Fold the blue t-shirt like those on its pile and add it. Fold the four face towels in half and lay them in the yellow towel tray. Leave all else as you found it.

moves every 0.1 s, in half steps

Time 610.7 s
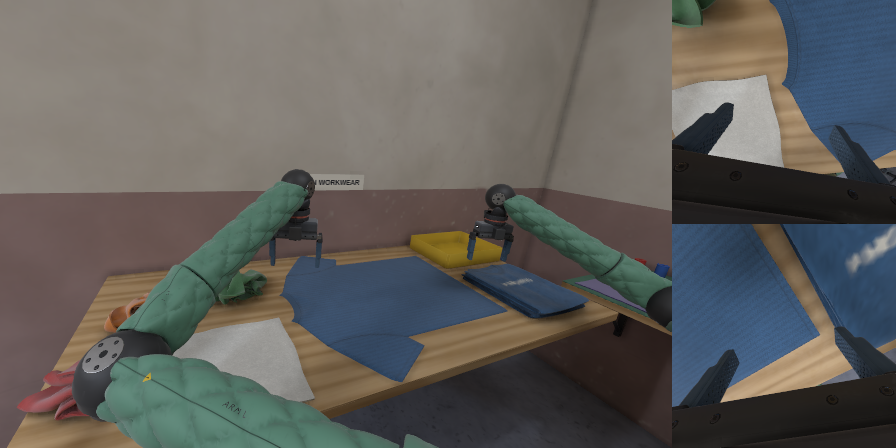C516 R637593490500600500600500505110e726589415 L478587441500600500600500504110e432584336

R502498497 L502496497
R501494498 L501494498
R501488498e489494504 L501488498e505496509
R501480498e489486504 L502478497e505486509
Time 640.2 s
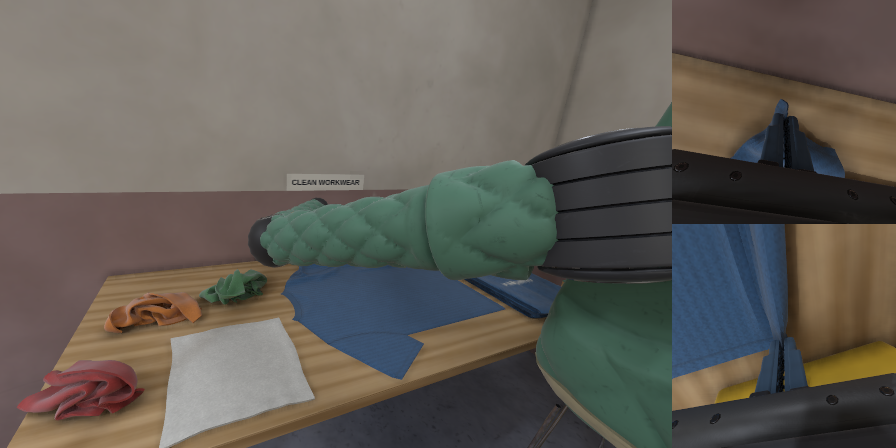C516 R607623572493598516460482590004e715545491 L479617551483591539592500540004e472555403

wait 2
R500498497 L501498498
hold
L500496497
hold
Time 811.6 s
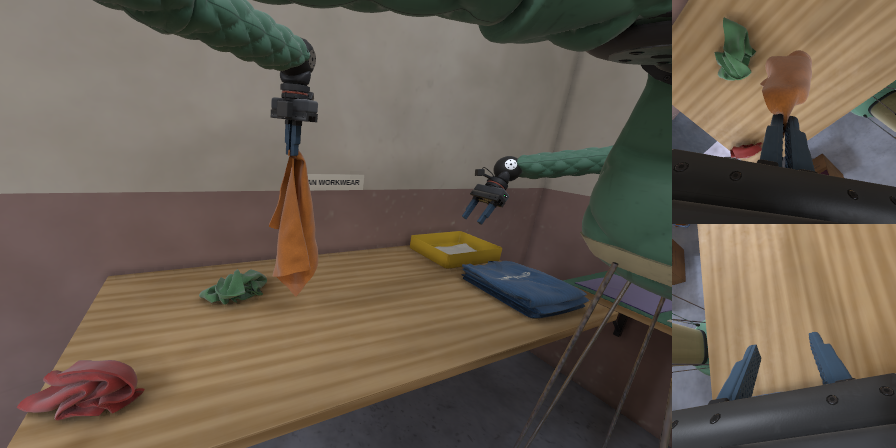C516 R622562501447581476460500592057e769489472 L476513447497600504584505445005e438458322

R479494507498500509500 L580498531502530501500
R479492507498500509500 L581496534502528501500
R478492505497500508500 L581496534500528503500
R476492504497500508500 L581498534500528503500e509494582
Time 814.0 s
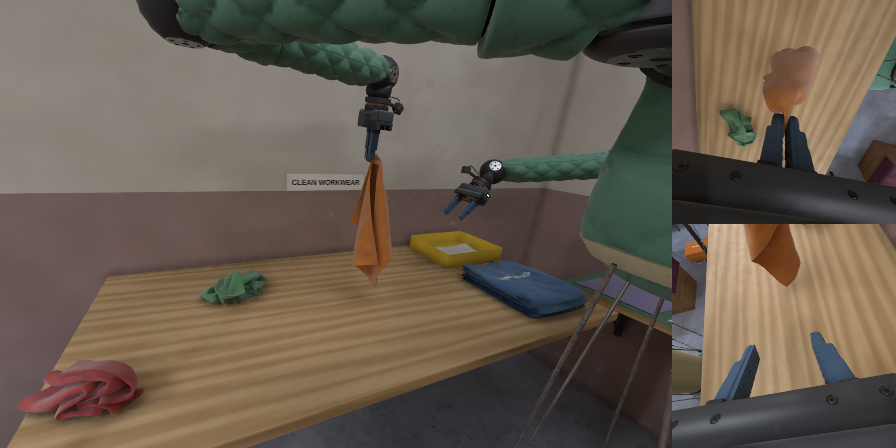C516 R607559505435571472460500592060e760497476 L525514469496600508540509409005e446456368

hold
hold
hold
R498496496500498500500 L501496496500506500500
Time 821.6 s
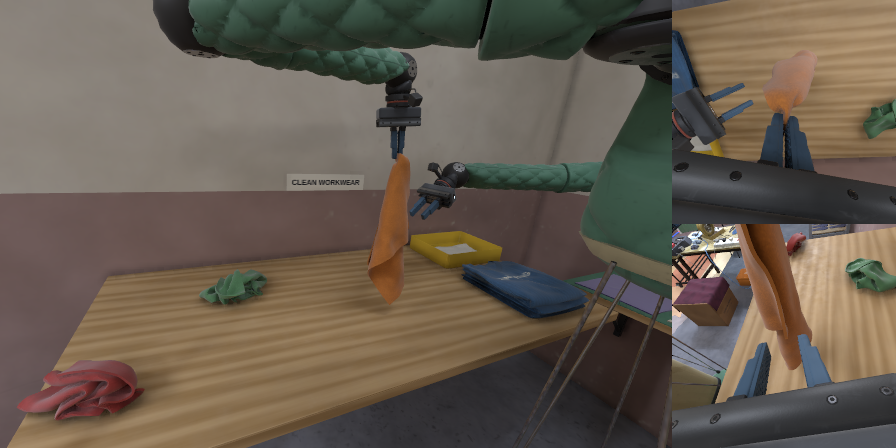C516 R567555474434554447437500578033e728513487 L544512463509600500401509494004e449458375

R482516481499504502497
R479514481
R476516478500504500500
R475516477
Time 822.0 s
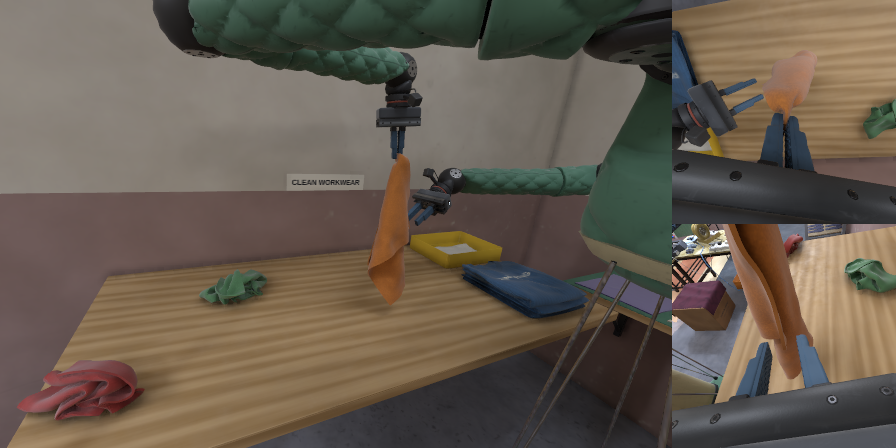C516 R561559470433553449440500580030e725516487 L544512463509600500401509494004e449458375

R475516477
R477512481
R483510486e475510503
R492504491
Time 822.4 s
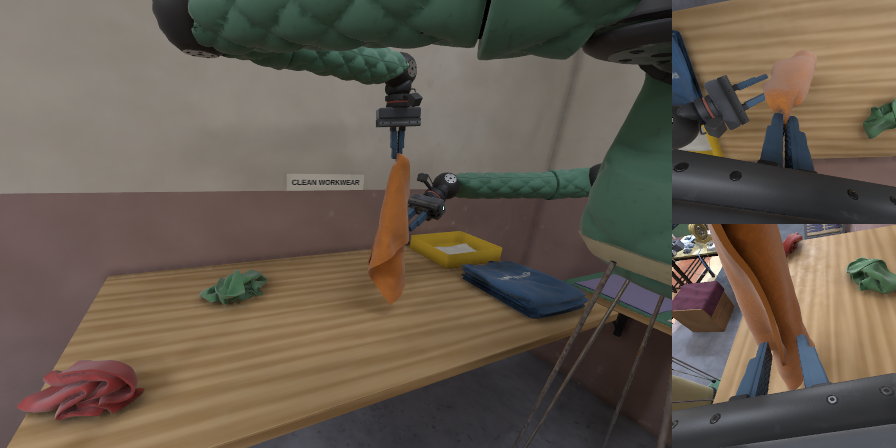C516 R557562467433553449440500580030e720518487 L544512463509600500401509494004e449458375

hold
hold
hold
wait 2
R500498497500502500493
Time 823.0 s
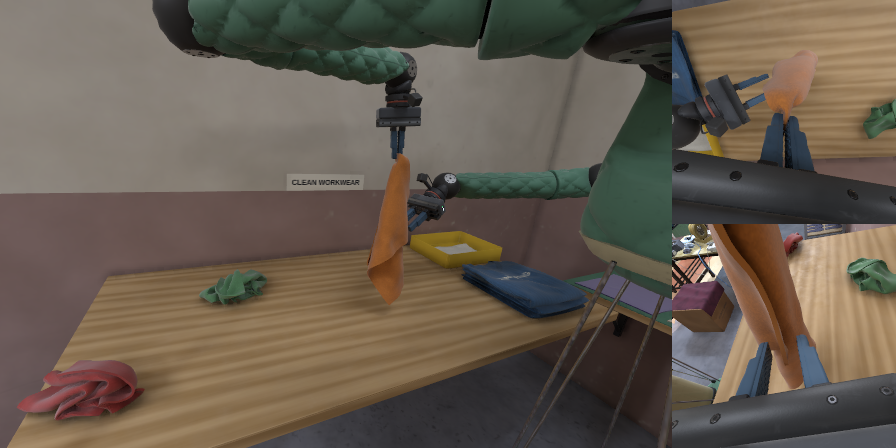C516 R556562467433553449440500580030e719518487 L544512463509600500401509494004e449458375

hold
hold
R504498498502500501493
hold
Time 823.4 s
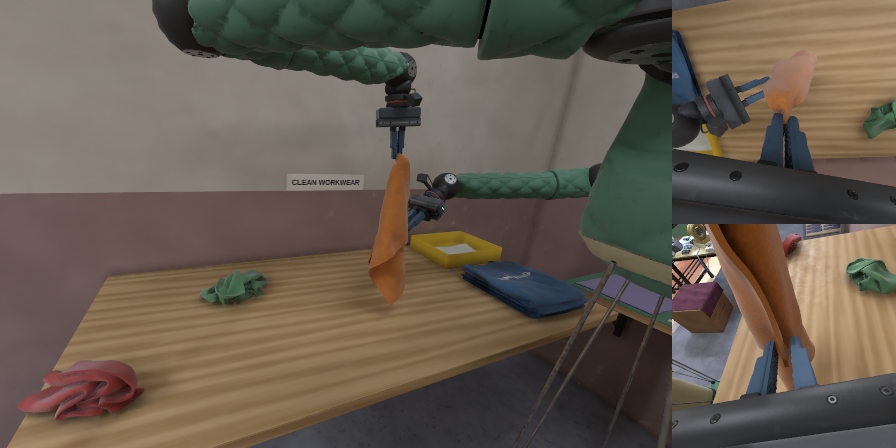C516 R556562467432553450440500580016e719518487 L544512463509600500401509494004e449458375

R501496498500500500494
hold
R501498498500500500497
hold
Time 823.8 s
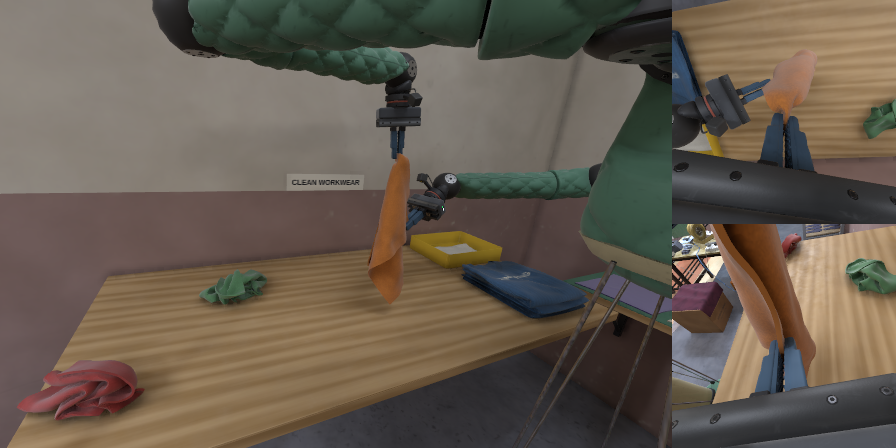C516 R556562467432553450440500580004e719518487 L544512463509600500401509494004e449458375

R502498497500500500497
hold
hold
R501496498
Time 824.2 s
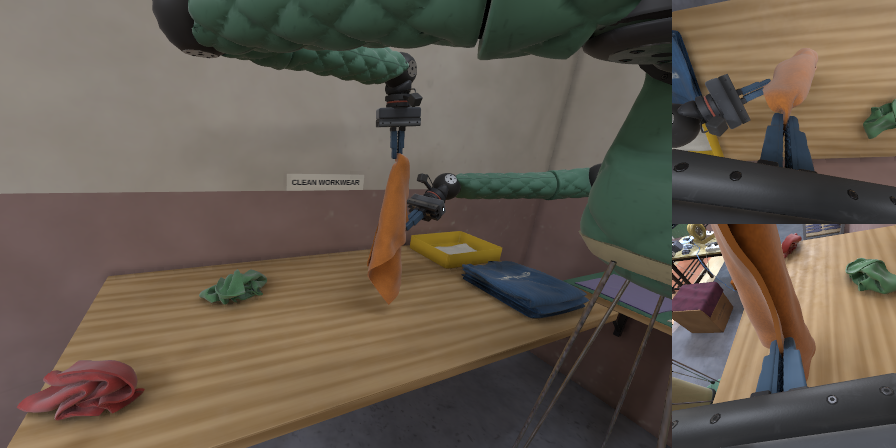C516 R556562466432553449440500580003e719518487 L544512463509600500401509494004e449458375

hold
hold
hold
hold
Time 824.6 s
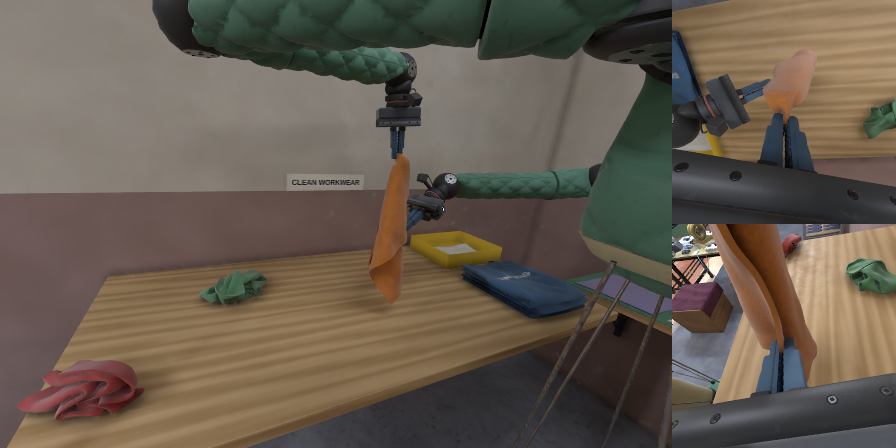C516 R556562467432553449440500580003e719518487 L544512463509600500401509494004e449458375

hold
hold
hold
hold
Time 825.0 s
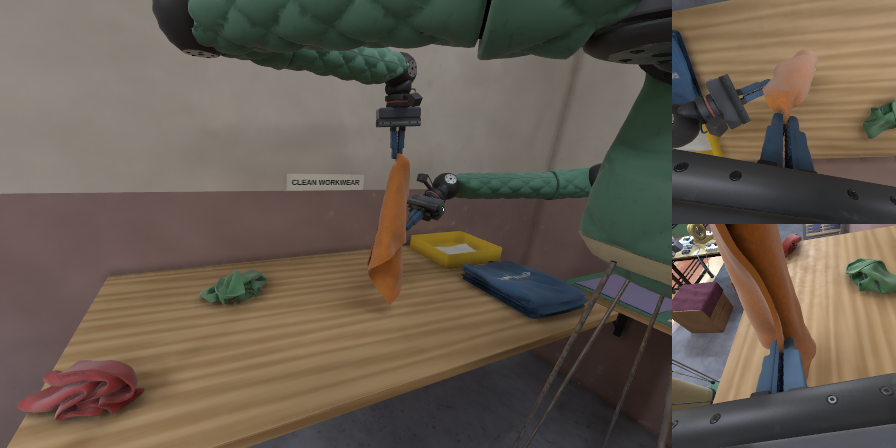C516 R556562467432553449440500580003e719518487 L544512463509600500401509494004e449458375

hold
hold
hold
R507496501501500498500 L501498498500494500500
R512492504502500497500 L500500497500488500500
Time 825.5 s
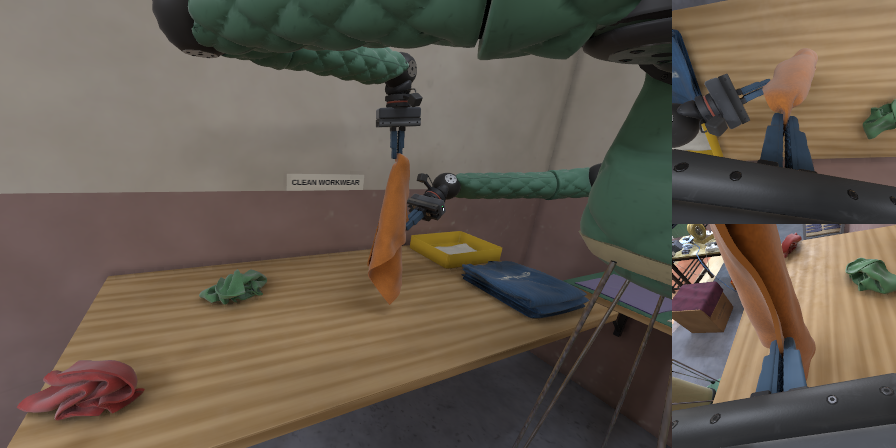C516 R557562467432554450440500580003e720518487 L544512463509600500401509492004e449458374

R515488507504502495500 L497500498499482502500
R518486509506502492500 L495502496499478502500
R521484512507502491500e495488506 L495502496499474502500e502500504
R520484511506502492500e500472513 L494502498499474502500
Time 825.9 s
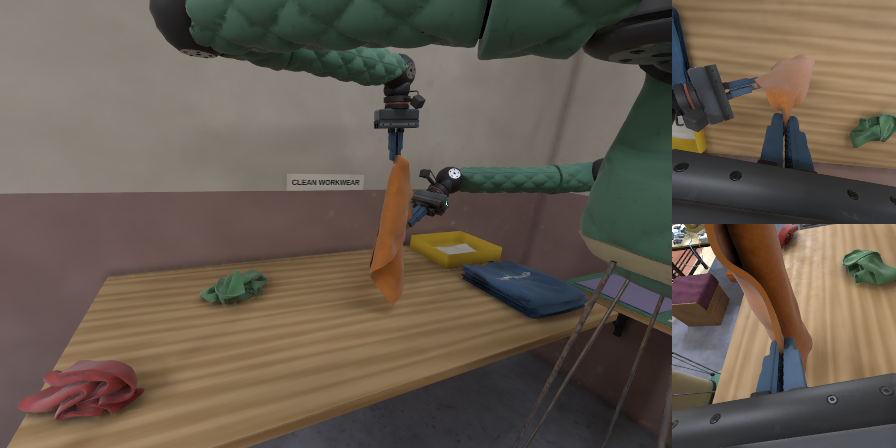C516 R560559469435559453441500581003e722514489 L542513463508600501403508476004e448458373

R519486508505504491500e499466514 L494502498499474502500
R518484512506504489500e498472512 L492504497499472502500
R518484509507502491500e497478510 L492506497499472502500
R518484509507502491500e497476510 L492506497499474502500
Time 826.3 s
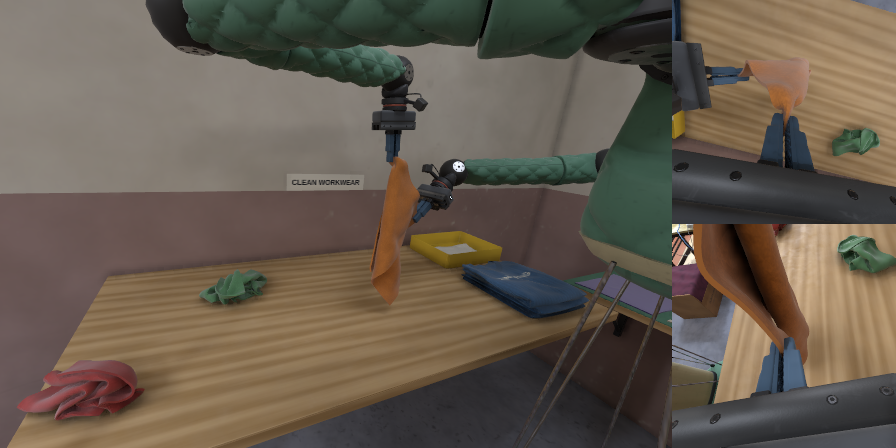C516 R564557472438566457443500582003e724506491 L541514463507600502410507456004e448458372

R517484508506502489500 L494504498499474502500
R515484510506504489500 L494502498500474500500
R515484510507504491500 L494504498500474500500
R515484507507502491500 L492504497499474502500
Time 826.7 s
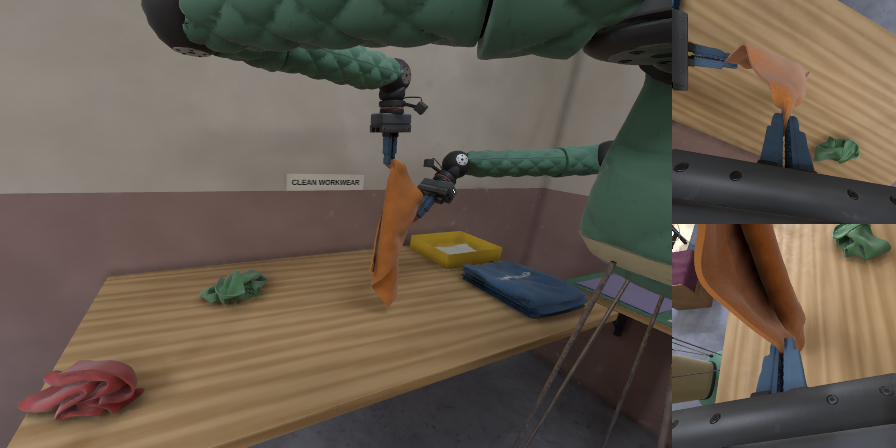C516 R567554474442572462445500584003e725500493 L539516463507600503421507439004e447458371

R515484507507502488500 L492506497499472502500
R514484508507504488500 L494506498500472500500
R512484507507504491500e491492505 L494504498500474500500e502502504
R512482507507504491500e487476510 L492504497499474502500
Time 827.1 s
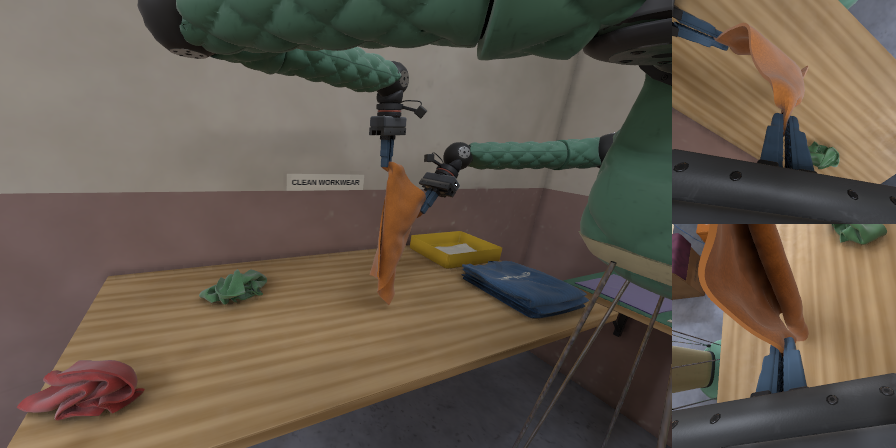C516 R570551476448579467447500585003e725495494 L537518463505600503435506424004e447459370

R512484507507504488500 L492506497499474502500
R512482507507504488500 L492506497500474500500
R511484506509504489500 L492506497500474500500
R509482507509504489500 L491506498502474501500
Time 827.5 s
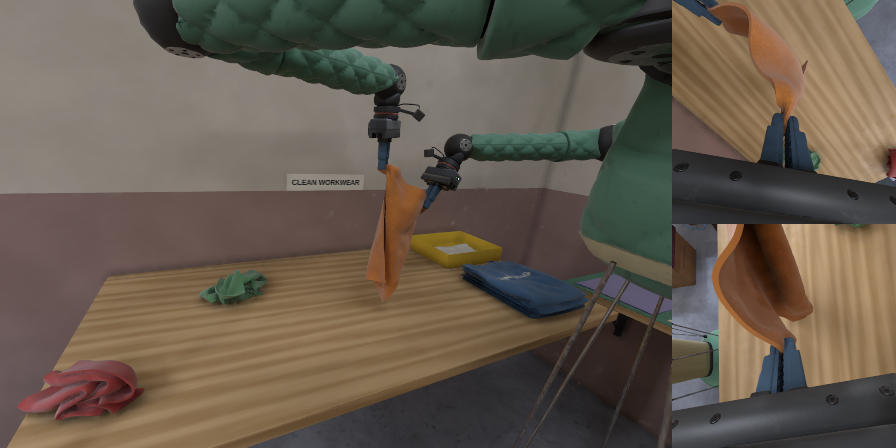C516 R572548478454585473450500586003e724488497 L535520463504600504451505413004e446460368

R508484506509502489500 L491508498500474503500
R508482506507502488500 L492508497499472502500
R509484505508504486500 L494506498500474500500
R509482507510504487500 L491506498502474501500
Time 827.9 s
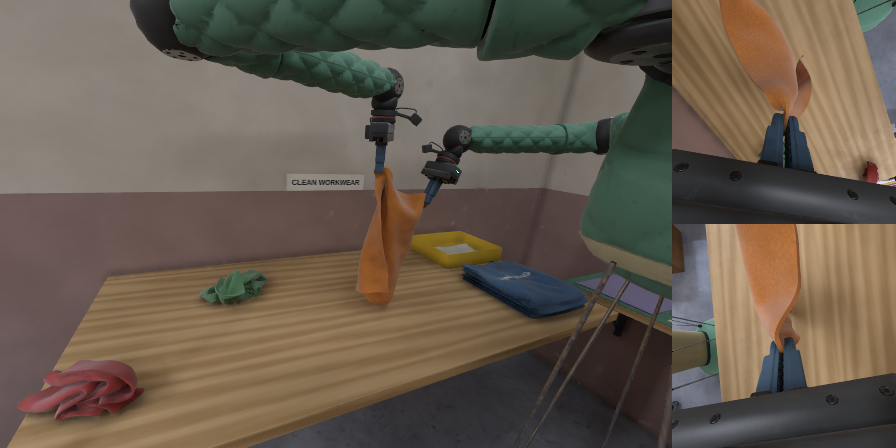C516 R574544480462590480452499587003e721483498 L532522463503600504470505405004e446461367

R508482506509504489500 L491508498502474501500e500504503
R508480506510504487500 L492508497500474500500e500502503
R509482507508504486500 L492506497500472500500
R508482506508504486500 L491508498502472501500
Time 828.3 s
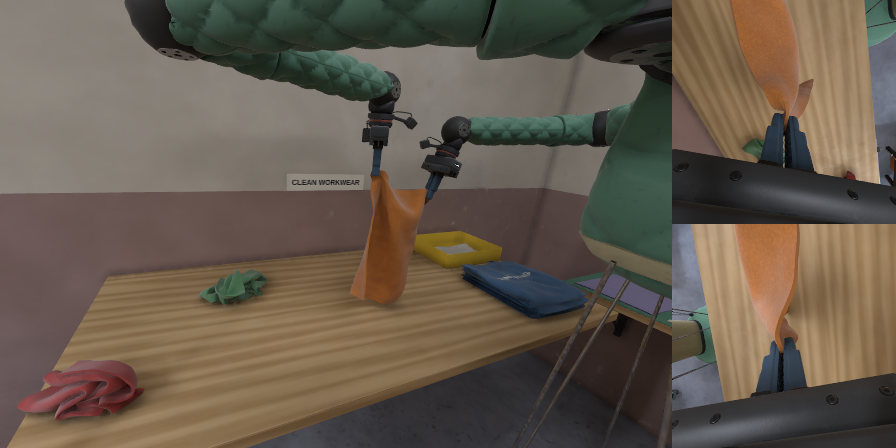C516 R575541482470594487454498589003e717477500 L530524462501600505489505401004e445461365

R508482506510506487500 L491510498502474501500
R506482505510504487500 L491510498502474501500
R506482505510504487500 L491510498502474501500
R508482506511506486500 L491508498502474501500
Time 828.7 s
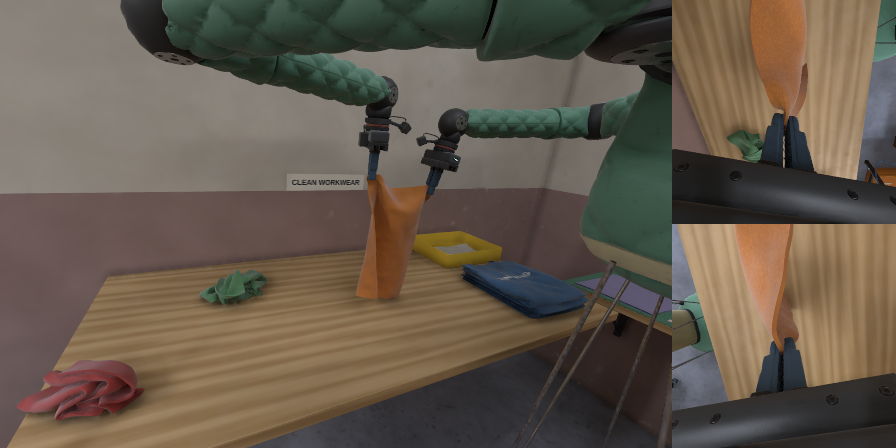C516 R576538484479598495456496590003e713472502 L527527462499600506509506401004e445463364

R506480505511504486500 L491508498502474501500
R505480507511504486500 L491510498503474500500
R505480507511504486500 L491512498503474500500
R505480504510504487500e464474507 L491510498502474501500e504506508
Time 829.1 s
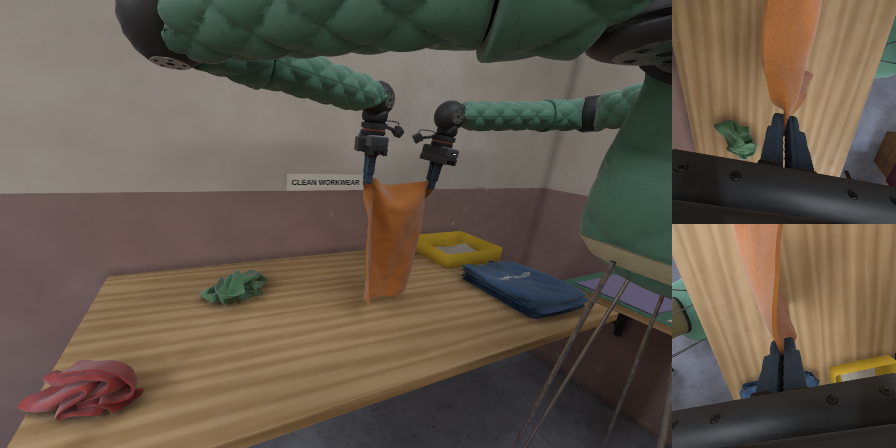C516 R577534485490599503458493591003e707466503 L525530462498600508529508405004e444465362

R503484502509504489500 L494506498502478501500e502504507
R503488502506504492500 L498504499502484501500
R504492501504502495500 L501500498
L503498500500498500500
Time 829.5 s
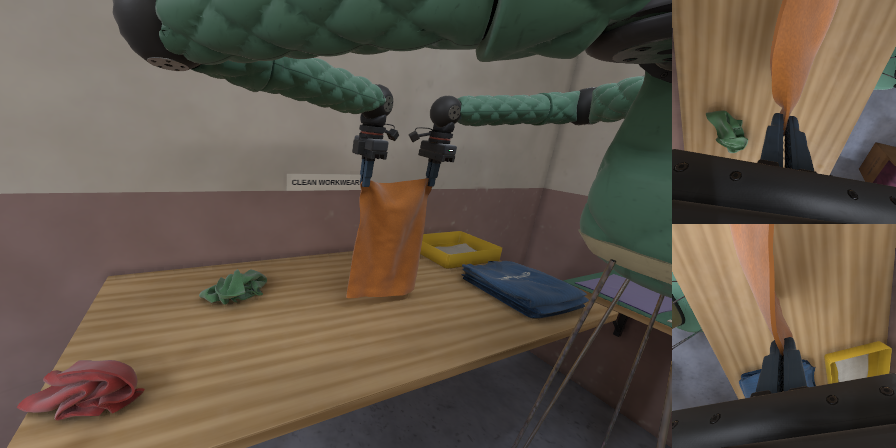C516 R577532486496600508460491591003e703462504 L523532462496600508540509409004e444465362

L504496498
hold
R502498497
hold
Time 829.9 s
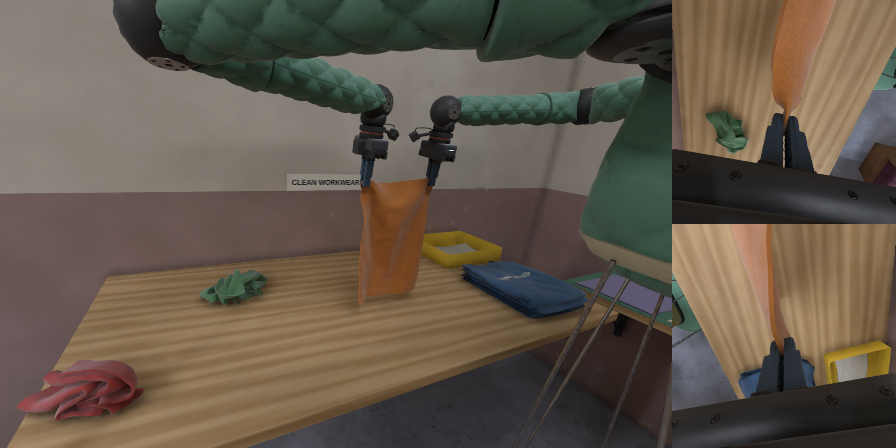C516 R577532486497600508460491591003e703462504 L523532462497600508540509409004e444465362

hold
R502498497
hold
hold
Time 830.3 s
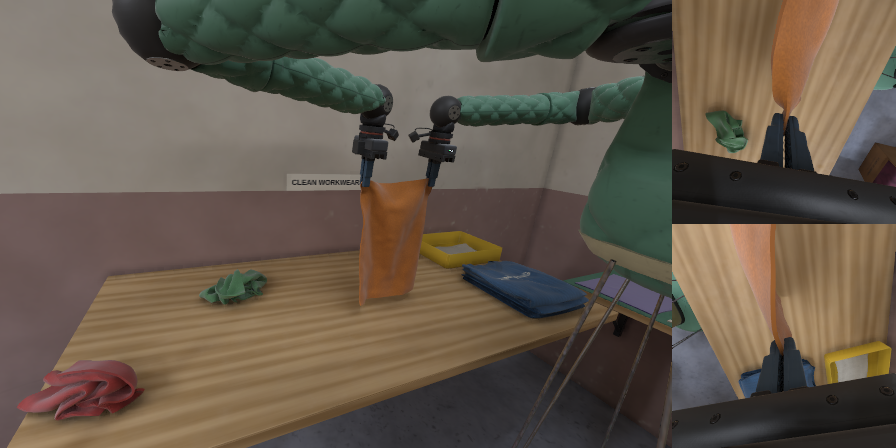C516 R577532486497600508460491591003e702462504 L523532462497600508540509409004e444465361

hold
hold
hold
hold
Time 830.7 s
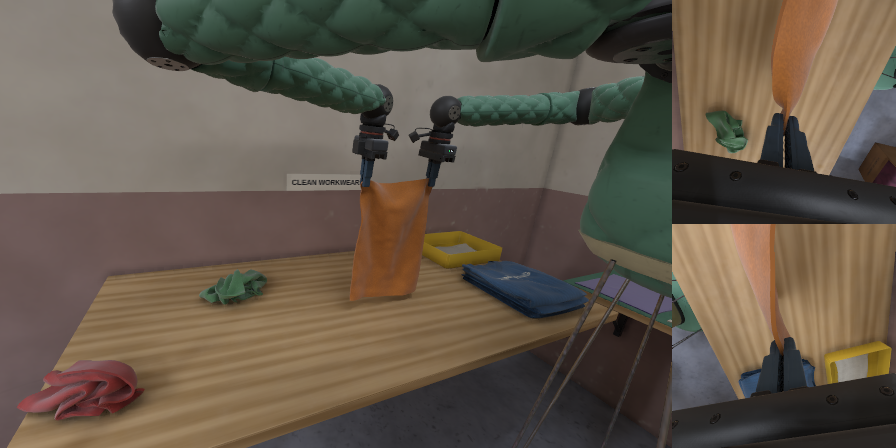C516 R577532486497600508460491591003e703462504 L523532462497600508540509409004e444465362

hold
hold
hold
hold
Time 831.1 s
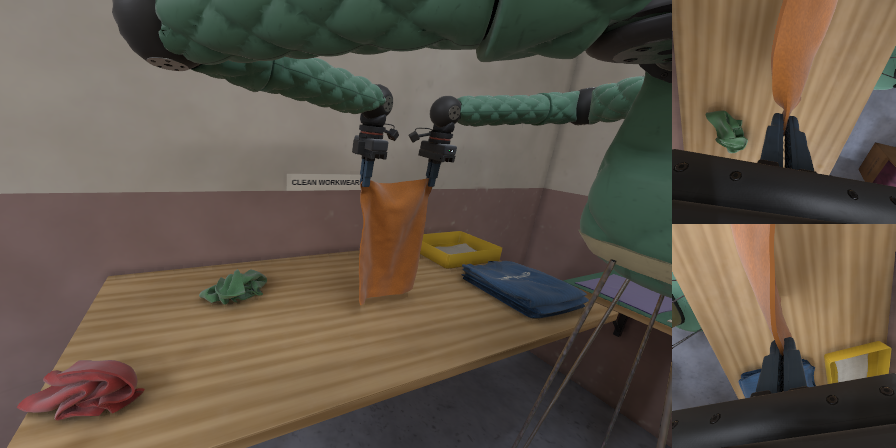C516 R577532486497600508460491591003e702462504 L523532462497600508540509409004e444465362

hold
hold
hold
hold
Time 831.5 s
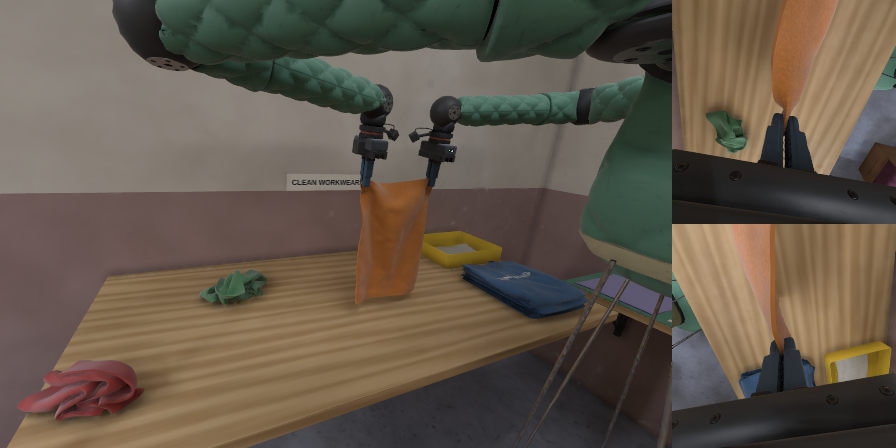C516 R577532486497600508460491591003e703462504 L523532462497600508540509409004e444465362

hold
hold
hold
hold
